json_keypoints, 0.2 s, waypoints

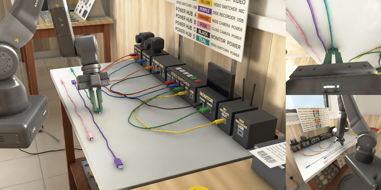R 372 35 16, 17 -42 -89, 92 38 0, 10. Camera 549 -1052 534, -1 92 -40, 100 1 0
{"arm": {"points": [351.6, 85.5, 123.0, 358.1, 29.3, 16.1, 386.2, 40.9, 16.0]}}

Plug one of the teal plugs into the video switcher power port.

{"arm": {"points": [353.3, 87.7, 133.5, 365.9, 33.8, 26.6, 384.2, 41.9, 26.6]}}
